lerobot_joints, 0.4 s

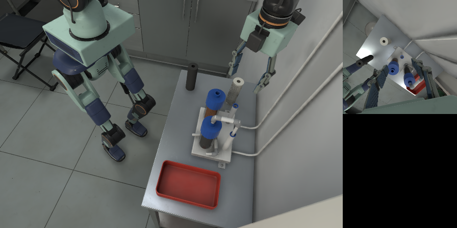R joints -20 39 -19 70 12 72 103, 615 91 254, 0 0 -100, 98 -20 0, 78. Torso joints 373. Base. Camera 691 -380 709, -31 44 -84, 79 61 2
{"j1.pos": -20.0, "j2.pos": 38.9, "j3.pos": -18.8, "j4.pos": 70.4, "j5.pos": 12.2, "j6.pos": 72.4, "j7.pos": 102.7, "grip.pos": 57, "t1.pos": 372.7, "forward.pos": 0.0, "left.pos": 0.0, "turn_left.pos": 0.0}

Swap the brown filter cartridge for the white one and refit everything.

{"j1.pos": -25.7, "j2.pos": 33.6, "j3.pos": -28.4, "j4.pos": 86.3, "j5.pos": 17.3, "j6.pos": 64.1, "j7.pos": 137.5, "grip.pos": 57, "t1.pos": 372.7, "forward.pos": -0.2, "left.pos": 0.1, "turn_left.pos": 0.0}
